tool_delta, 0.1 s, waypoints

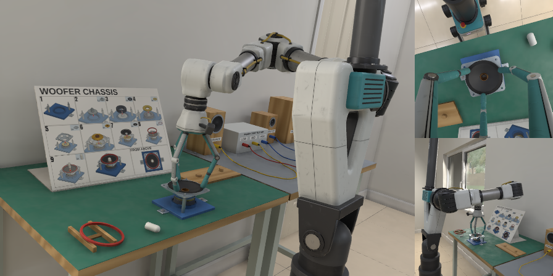R -12 366 985, 0 100 0, -100 0 -4, 80, tips 0 -45 199, 41 23 199, -41 22 200. Base. Camera 435, 3 23 97, 99 -12 0

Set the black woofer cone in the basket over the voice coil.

R500500500500500500524t500487500i510507500m490508500 B500500500
